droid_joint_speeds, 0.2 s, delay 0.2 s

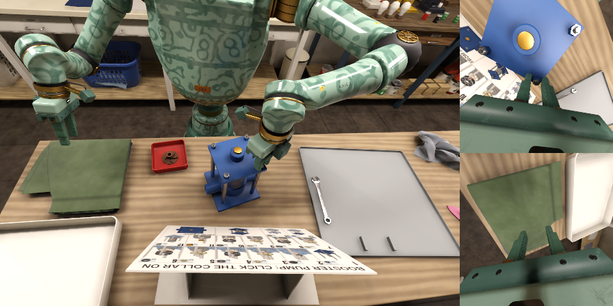R joints 22 35 -9 122 160 142 -134, 445 -315 172, 34 -2 -94, 91 25 33, 38. L joints 93 49 -96 109 118 -101 141, 444 226 194, -1 0 -100, -77 64 1, 21. Torso joints 389. Base. Camera 770 148 660, -59 -2 -81, -14 99 8

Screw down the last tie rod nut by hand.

[0.00, 0.00, 0.00, 0.00, 0.00, 0.00, 0.00, 0.65, 0.00, 0.02, 0.00, 0.06, -0.04, 0.02, 0.06, 1.00, 0.000, 0.000, 0.000, 0.00]
